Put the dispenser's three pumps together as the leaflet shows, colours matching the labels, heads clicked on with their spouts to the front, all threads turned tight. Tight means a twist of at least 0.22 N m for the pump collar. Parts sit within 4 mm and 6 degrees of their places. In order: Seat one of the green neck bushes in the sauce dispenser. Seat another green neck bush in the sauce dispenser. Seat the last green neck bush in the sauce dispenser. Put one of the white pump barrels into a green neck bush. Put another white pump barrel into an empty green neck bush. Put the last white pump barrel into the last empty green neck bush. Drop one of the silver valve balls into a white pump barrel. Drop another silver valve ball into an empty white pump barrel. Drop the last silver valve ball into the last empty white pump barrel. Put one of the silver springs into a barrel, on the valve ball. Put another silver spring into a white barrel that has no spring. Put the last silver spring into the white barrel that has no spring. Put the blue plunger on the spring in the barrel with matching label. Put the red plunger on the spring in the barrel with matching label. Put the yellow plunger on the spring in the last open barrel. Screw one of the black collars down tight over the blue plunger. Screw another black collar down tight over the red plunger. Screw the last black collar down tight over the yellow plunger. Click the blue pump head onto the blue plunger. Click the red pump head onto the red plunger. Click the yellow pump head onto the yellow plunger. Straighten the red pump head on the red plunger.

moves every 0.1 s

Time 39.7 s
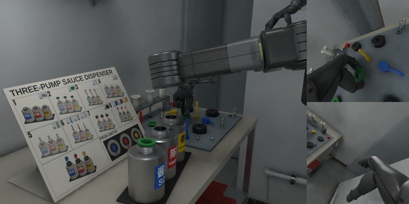C516 R656514612500600500418500557096t515488623i521606624m504606625r487607622l472604602e710478531 L534595536500600500504500400038t515480624i524428625m506427625r491460560l479461555e509531438

L490470462503500500500
L487472452503500500500t501493499r499499499l500499498
L485475447503500500500
L485477446504501500500
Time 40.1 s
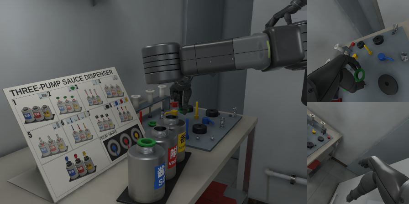C516 R656514611500600500418500557096t515488623i521606624m504606625r487607622l472604602e710478531 L529583518500600505504505400038t515480624i524428625m506427625r490460559l478459553e505524418

L485478445504501500500r500499499
L485478446503500500500
L485478445503500499500
L485478446504500499500r500499499
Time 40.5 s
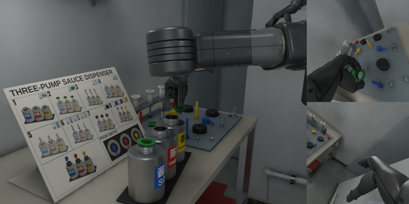C516 R656514612500600500418500557096t515488623i521606624m504606625r487607622l472604602e710478531 L523575496500599510503510401038t515480624i524428625m506427625r490459558l478459552e509515391

L485478445504500500500e530476440
L485478446503500500500
L485479446504500499500
L484482445503500499500
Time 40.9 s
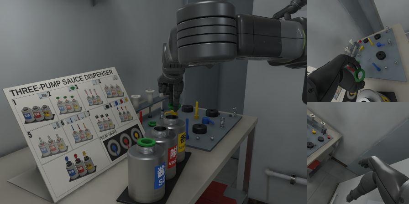C516 R656514611500600500418500557096t515488623i521606624m504606625r487607622l472604602e710478531 L517566474500599516503516401038t515480624i524428625m506427625r490458557l478459552e523505368

L483483444503500500500e548501452
L484486443504501500500
L485489444504501500500
L484491443504501500500
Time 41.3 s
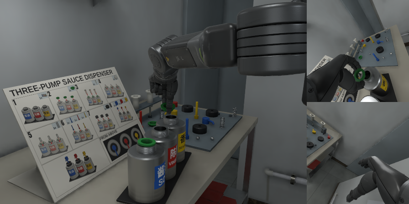C516 R656514611500600500418500557096t515488623i521606624m504606625r487607622l472604602e710478531 L510560452500598522504522403038t515480624i524428625m506427625r490458557l478459552e543509350

L485496448503501499500
L488503457503501499500
L492510471
L496516486
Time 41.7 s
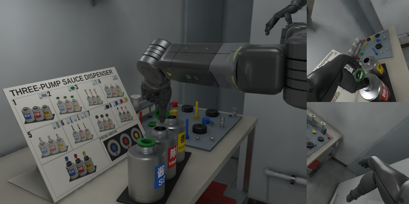C516 R656514611500600500418500557096t515488623i521606624m504606625r487607622l472604602e710478531 L505561434501596527503527404038t515480624i524428625m506427625r490458557l478459552e556517343

L498514496
L499507500
hold
hold
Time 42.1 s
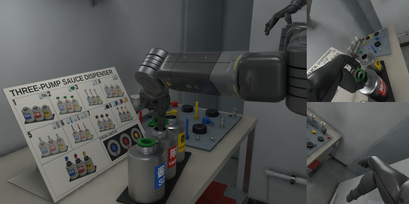C516 R656514611500600500418500557096t515488623i521606624m504606625r487607622l472604602e710478531 L504565432501596526503526404038t515480624i524428625m506427625r490458557l478459552e556518343

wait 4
L500500502
hold
hold
L501499501
hold
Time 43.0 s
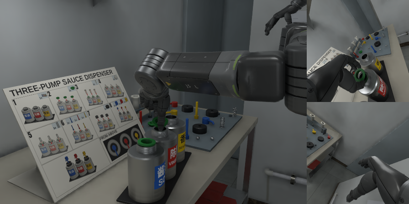C516 R656514611500600500418500557096t515488623i521606624m504606625r487607622l472604602e710478531 L504565433501597526503526404038t515480624i524428625m506427625r490458557l478459552e556518343

hold
L500499501
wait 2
L500502500501499501500
L500504500
L501504499
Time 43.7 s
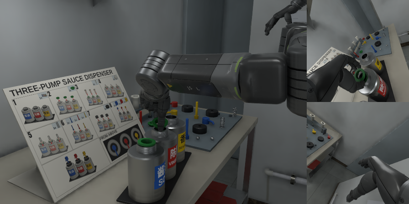C516 R656514611500600500418500557096t515488623i521606624m504606625r487607622l472604602e710478531 L504566433500596527503527404038t515480624i524428625m506427625r490458557l478459552e557519343

L501502499
L500501499
L500500499
hold
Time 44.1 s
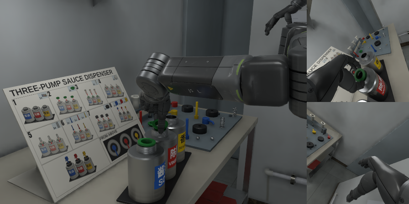C516 R656514611500600500418500557096t515488623i521606624m504606625r487607622l472604602e710478531 L504567432500596527503527404038t515480624i524428625m506427625r490458557l478459552e557519343

L501499499499500500500
L500500501492500500500
L500500504486500499500
L500501506482500499500
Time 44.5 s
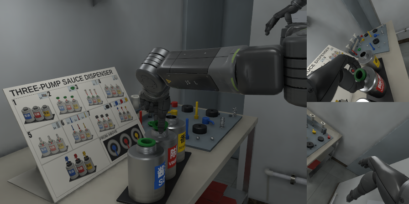C516 R656514611500600500418500557096t515488623i521606624m504606625r487607622l472604602e710478531 L504567432501598518503518402037t515480624i524428625m506427625r490458557l478459552e554513344

L500501506482500500500
L501501505488500500500
hold
hold
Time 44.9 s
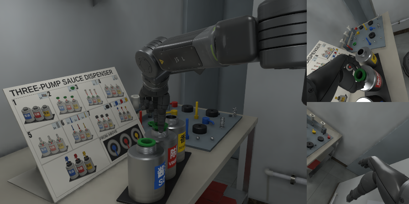C516 R656514611500600500418500557096t515488623i521606624m504606625r487607622l472604602e710478531 L504568433501600501504501400037t515480624i524428625m506428625r490458557l478459552e547504348

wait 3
Lt500496500i499502500m500502500
Lt500499500i500499500m500500501
Lt500501500m500499500
L500499501t500502500i500498500m500498500
Lt500502500i500498500m500498499
Lt500503500i500497500m500497500
Lt500502500
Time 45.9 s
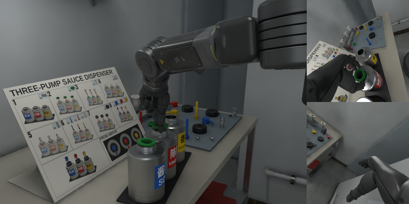C516 R656514611500600500418500557096t515488623i521606624m504606625r487607622l472604602e710478531 L504568433501600501504501400044t515484624i524424625m506424625r490458557l478459552e547505348

Lt500501500i500498500r500500502l500500503
Lm500499500r500503504l500501503
Lr500501506
L501498501l500500502
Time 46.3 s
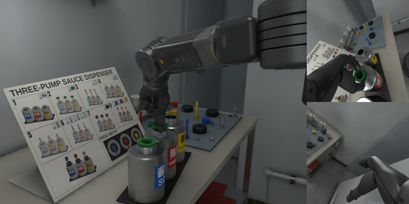C516 R656514611500600500418500557096t515488623i521606624m504606625r487607622l472604602e710478531 L504568433501600501504501400046t515484624i524423625m506423625r490460561l478460555e547505348

L501495501r500499503l500500502
L501492500r500500502
L500491500r500500502l500500502
L501493500
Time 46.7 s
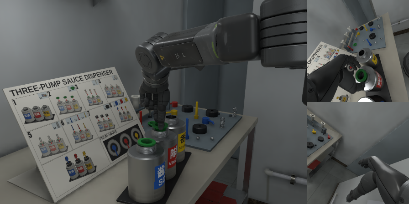C516 R656514611500600500418500557096t515488623i521606624m504606625r487607622l472604602e710478531 L504565433501600501504501400046t515484624i524423625m506423625r490459565l478460558e548504348

Lr500500501
hold
L500499501l501501501
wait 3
L501498500500500501500t500494500i500505500m500505500
L501497500499500501500t500489500i500511500m500511500
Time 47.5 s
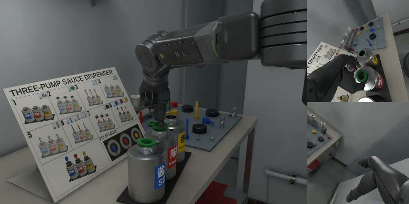C516 R656514611500600500418500557096t515488623i521606624m504606625r487607622l472604602e710478531 L504565433501600501504501400044t515483624i524424625m506424625r490460566l479461559e548504348

L500498500499500501500t500498500i500503500m500503500
Lt500494499i499502499m500502499r500500499l500500499
L500499501t500499500i500502500m500502500r500500501l500500501
Lt500496500i500504500m500504500
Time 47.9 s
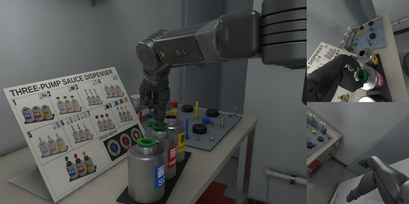C516 R656514611500600500418500557096t515488623i521606624m504606625r487607622l472604602e710478531 L504564432500600500504500400031t515476624i524430625m506430625r490460565l479461559e548503348

L501501501t500497501m500504501r500500501
L501503500500501500500t500499500i499500500m501500500
L501505500500507500500t500495499i499502500m500502499r500500498l500500499
L500507501500513500500t500498500i500501500m500502500r500500499l501500500
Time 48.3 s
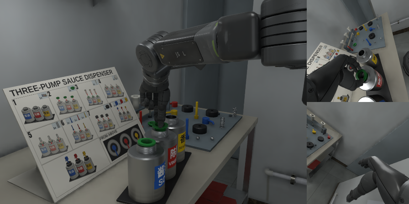C516 R656514611500600500418500557096t515488623i521606624m504606625r487607622l472604602e710478531 L504565432500600501500501400025t515473624i523432625m506433625r490460566l479461560e547504348

L500508501500517500500t500497499i500501500m500501500l500500499
L500509500500515500500t500493499i500503500m500502500r500500498l500500498
L500506500500504500500i500503499r500500497
L501507500499492500500l501500497
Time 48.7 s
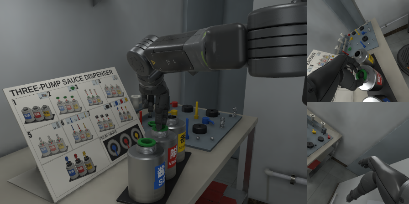C516 R656514611500600500418500557096t515488623i521606624m504606625r487607622l472604602e710478531 L504567433500600501483501401024t516473624i523432625m506435624r490460564l479461558e544508349

L501509500499484500500r500500497
L500509500499484499500r500500497l501499498
L499509500500489499500i499502500l500500498
Lr500500497l500500498
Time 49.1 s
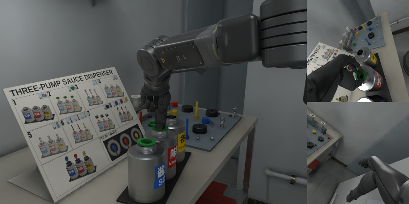C516 R657514611500600500418500557096t515488623i521606624m504606625r487607622l472604602e710478531 L505567433499600501502501400022t511472624i524433625m506436624r490460561l479460555e547504348

hold
Lt505494499r500499498l500499498
hold
hold
L499504500r499499499l500499499
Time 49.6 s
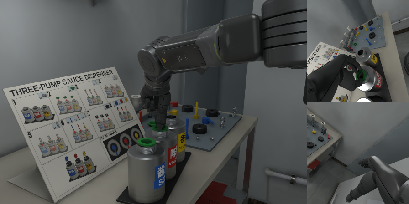C516 R657514611500600500418500557096t515488623i521606624m504606625r487607622l472604602e709478531 L505567433499600501503501400022t511472624i524434625m506436624r490459558l479459553e548504348

L499499500
L499496500
L499493500r500499500
L500493501499500500500
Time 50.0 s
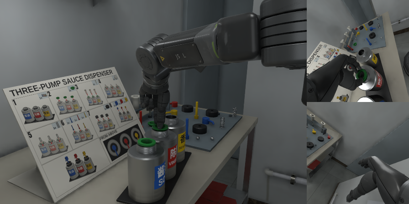C516 R656514611500600500418500557096t515488623i521606624m504606625r487607622l472604602e710478531 L504566432500600501503501400022t514471624i524432626m506436624r490458557l478458552e548504348

L501496501
hold
hold
hold
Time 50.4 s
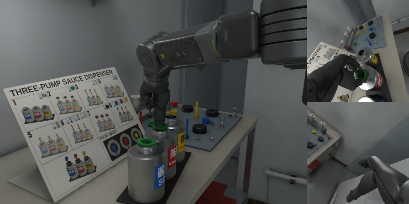C516 R656514611500600500418500557096t515488623i521606624m504606625r487607622l472604602e710478531 L504566432500600500503500400022t514471624i524432626m506436624r490458557l478458552e548503348

L500491503500498500500t501497499i500502499m500499500l500500501
L500484507500495500500t501506500i500495500m500492501r500500502l500500502
L500483515500489500500t501516501i500486501m500484501r500502507l501502505
L499489523500484500500t500519501i500485501m500483501r500501504l501502506
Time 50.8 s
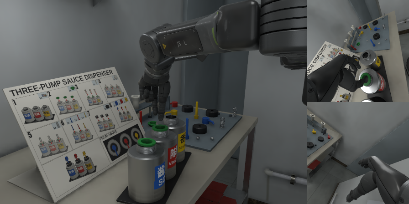C516 R656514611500600500418500557096t515488623i521606624m504606625r487607622l472604602e710478531 L504561435500600500511500401033t515476624i524427626m506428625r490458560l478459554e547500348

L499494528500482500500i500490500m500489500
L499498529500481500500r500500502l500501503
L499501529500480500500e482480519
L500502529501480500500e480486520
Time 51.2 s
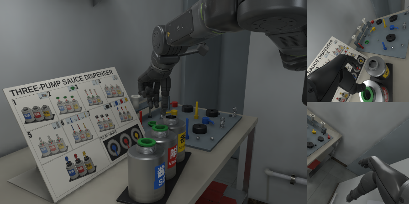C516 R656514611500600500418500557096t515488623i521606624m504606625r487607622l472604602e710478531 L503560448500600499540499408056t515489624i524417626m506417625r490459564l478461559e541491355

L500502529501480500500r500500502e477495520
L500502529500480500500
L499503529500479500500r500501501
L498502529501479500500
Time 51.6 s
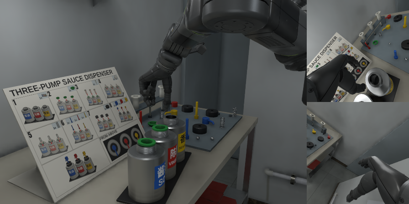C516 R656514611500600500418500557096t515488623i521606624m504606625r487607622l472604602e710478531 L503562459500600499563499423057t515489624i524417626m506417625r490460566l478461560e530492364

L498502528501479501500
L499502528500480501500
L499502529500480500500
L499502528500480500500
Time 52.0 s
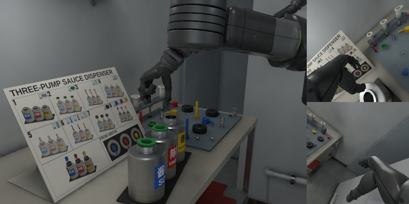C516 R656514611500600500418500557096t515488623i521606624m504606625r487607622l472604602e710478531 L502563471500600500582500443057t515489624i524417626m506417625r490460566l478461560e518501376

L499502528500480500500
L500502528500480500500
L500502528500480500500
L500502528500480501500
